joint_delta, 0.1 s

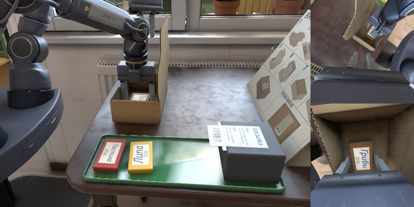R joints -32 55 7 76 -24 64 -39, 474 88 23, 0 0 -100, 100 -1 0, 73. L joints 12 16 4 82 5 78 -70, 481 265 188, 9 -42 -90, -87 -47 14, 27. Torso joints 349. Base. Camera 630 -631 410, -12 87 -48, 99 13 -3

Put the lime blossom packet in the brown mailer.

R496482505488506530496505 L500500500501500500500500 B500500500
